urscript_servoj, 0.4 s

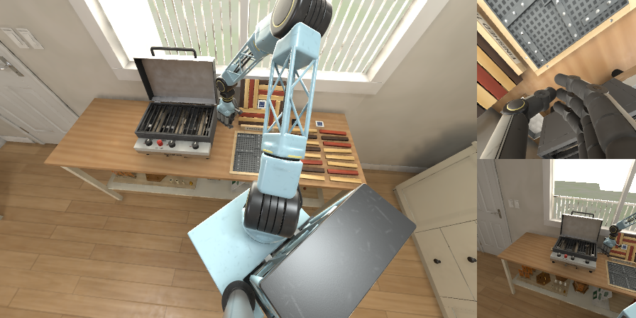R joints 50 48 35 107 -43 38 -89, 649 -256 146, 1 1 -100, -17 99 0, 0, tips 0 -12 176, 30 5 177, 0 8 179, -30 5 178. Torso joints 598. Base. Camera -5 162 954, 42 -32 -85, -60 -80 0
servoj([0.8711, 0.8436, 0.6070, 1.8664, -0.7441, 0.6670, -1.5584])
rq_move(255)
set_thumb([0.000, -0.012, 0.176])
set_index([0.030, 0.005, 0.177])
set_middle([0.000, 0.008, 0.179])
set_ring([-0.030, 0.005, 0.178])
set_torso([0.598])
set_base([0.000, 0.000, 0.0000])

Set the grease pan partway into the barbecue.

servoj([0.8813, 0.9008, 0.6466, 1.8258, -0.8197, 0.6916, -1.7764])
set_thumb([0.000, -0.010, 0.175])
set_middle([0.000, 0.005, 0.178])
